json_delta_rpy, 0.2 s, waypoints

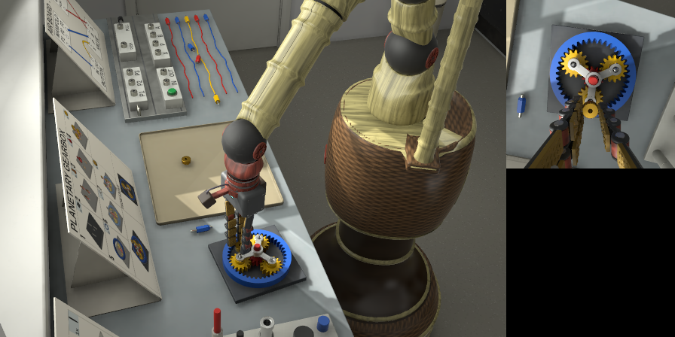R 374 514 98, 0 0 -100, -66 75 1, 22. Base. Camera 265 1357 1085, 8 -73 -67, -99 -14 4

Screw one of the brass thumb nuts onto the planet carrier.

{"arm": {"position": {"x": -0.7, "y": -0.6, "z": -8.9}, "grip": 0.00}, "base": {"forward": -0.1, "left": -0.1, "turn_left": 0.0}}
